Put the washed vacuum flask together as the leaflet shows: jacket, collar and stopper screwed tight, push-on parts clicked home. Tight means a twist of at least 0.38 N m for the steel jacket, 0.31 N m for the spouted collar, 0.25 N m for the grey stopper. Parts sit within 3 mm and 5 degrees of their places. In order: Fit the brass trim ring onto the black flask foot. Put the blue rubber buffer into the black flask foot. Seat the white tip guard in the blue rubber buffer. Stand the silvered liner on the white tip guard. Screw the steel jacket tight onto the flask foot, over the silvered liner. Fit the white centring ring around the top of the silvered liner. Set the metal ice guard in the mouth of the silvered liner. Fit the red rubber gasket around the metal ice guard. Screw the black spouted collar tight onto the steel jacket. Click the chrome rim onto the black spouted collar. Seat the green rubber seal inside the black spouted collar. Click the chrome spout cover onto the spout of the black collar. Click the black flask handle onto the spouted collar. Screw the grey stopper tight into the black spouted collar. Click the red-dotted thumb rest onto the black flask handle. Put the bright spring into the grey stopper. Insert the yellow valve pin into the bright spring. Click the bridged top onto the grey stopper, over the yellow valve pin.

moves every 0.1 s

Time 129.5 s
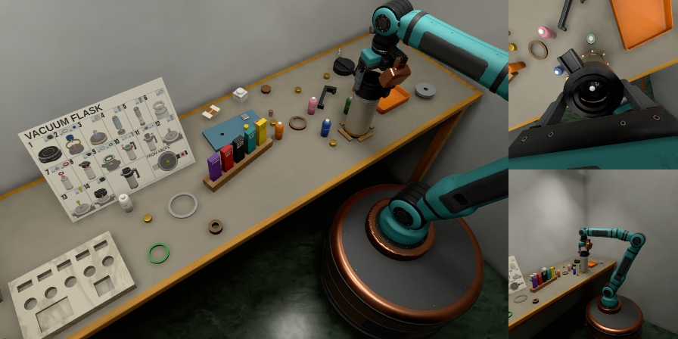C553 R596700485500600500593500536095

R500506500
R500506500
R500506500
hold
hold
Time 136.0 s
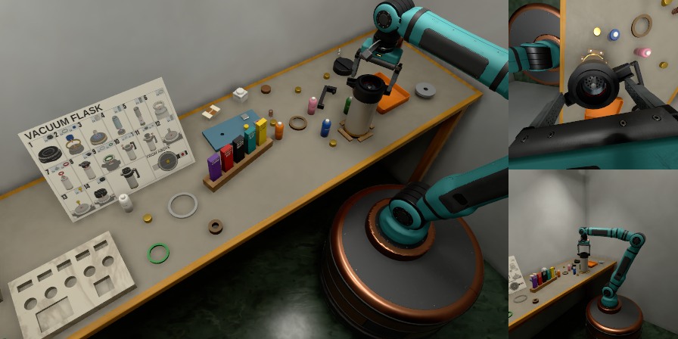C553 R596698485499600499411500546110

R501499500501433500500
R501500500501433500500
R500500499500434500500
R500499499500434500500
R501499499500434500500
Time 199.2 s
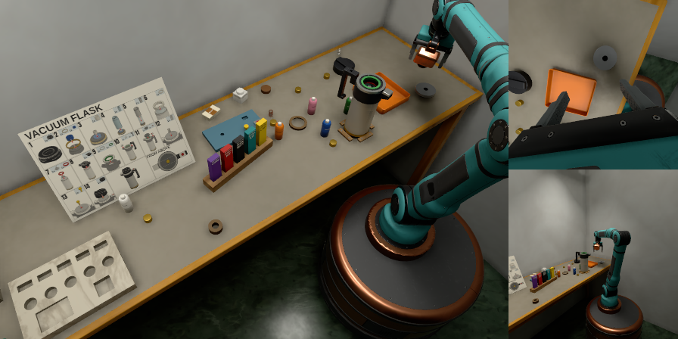C553 R658713528507599513588500453093

R542543515488497506500
R534547512491497504500
R522547507494498502500
R512544503
R505533500
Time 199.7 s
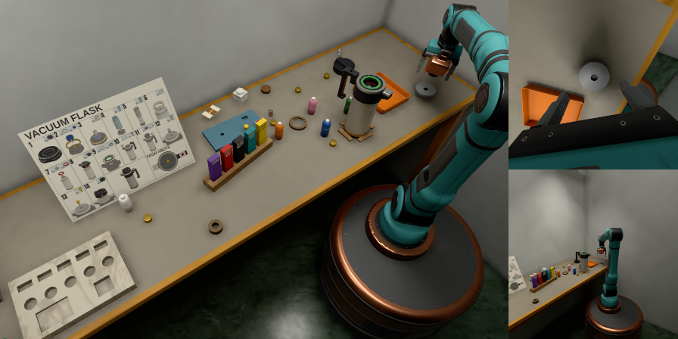C553 R672732534500600500590500456093

R501521499
R500510499
hold
hold
hold
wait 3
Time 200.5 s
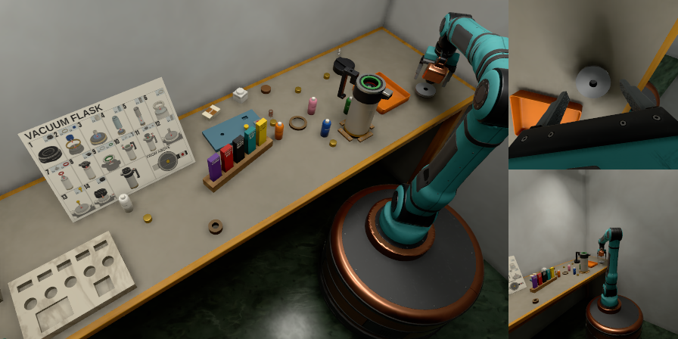C553 R672738534500600500590500456093

R499504499
R499511498
R499519498
R500523498
R500522498
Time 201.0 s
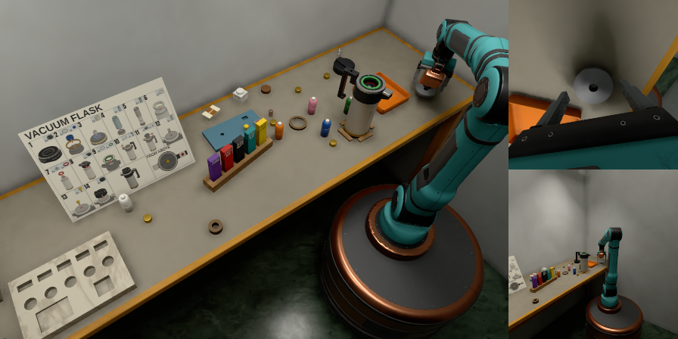C553 R672745534500600500590500456093

R500517498
R500510499
hold
hold
hold
R500499499500500500460
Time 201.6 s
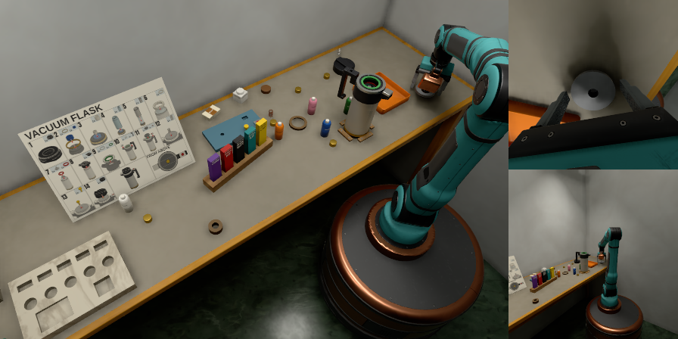C553 R672749533500600500590500456093

R500499499500500500460
R500499499500500500460
R500499499500500500490
R500499499500500500490
R500499499500500500490
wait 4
R499495499
R499490499
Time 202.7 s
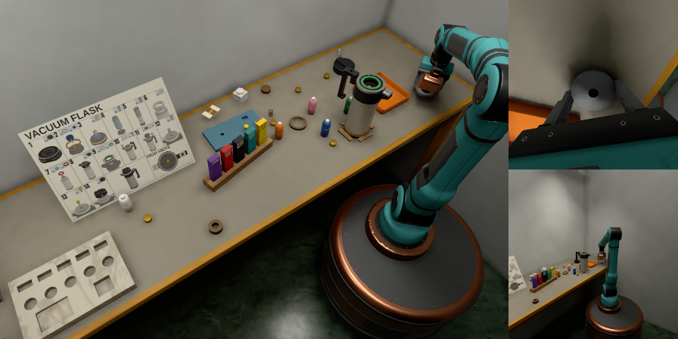C553 R672748533500600500590500456075

R495480498500499500500
R490471498500498500500
R478462497501495500500
R468458496500493500500
R457458494500490501500
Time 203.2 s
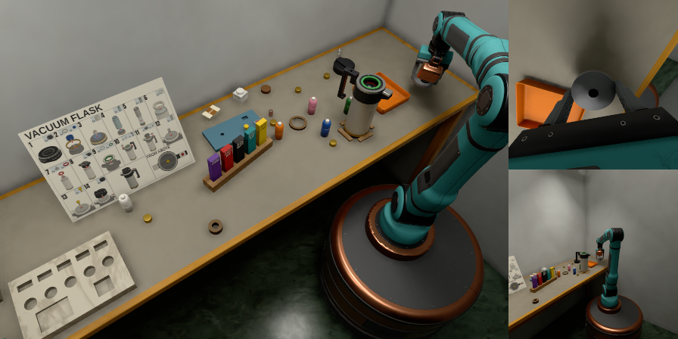C553 R663734533501600500592499462075

R451462493500489501500
R447464493500488501500
R446464492500488501500
R447463490500487501500
R448463487500487501500
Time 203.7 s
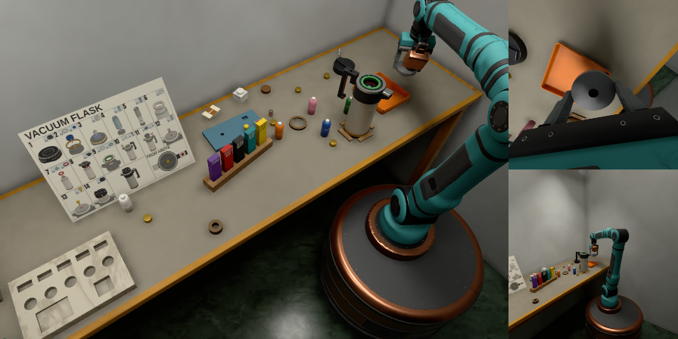C553 R640718529501600500598499480075

R450463482500487501500
R452463478500487501500
R454462473500487501500
R457461470500486501500
R460462465499486501500
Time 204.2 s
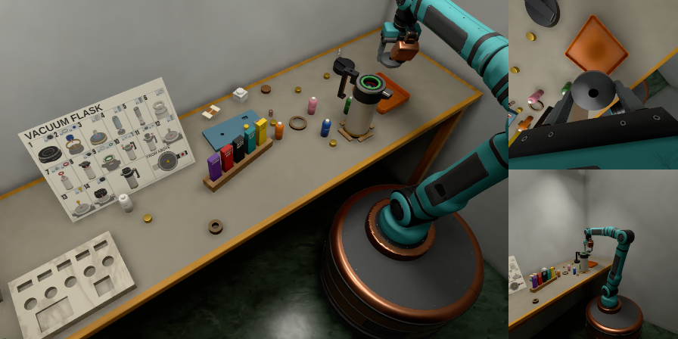C553 R620702519501600501600499500075

R463462461499487501500
R467464457499487501500
R469464455500487500500
R471465453500487500500
R471469453499487501500
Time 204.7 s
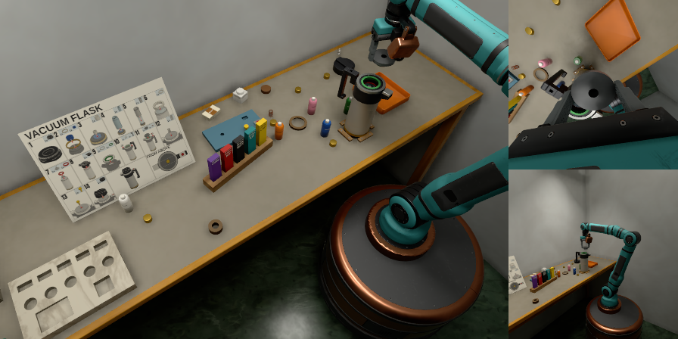C553 R605686500501600501598499520075

R474481455499488501500
R477496460499489501500
R483512469499492500500
R488522479499495501500
R493523489
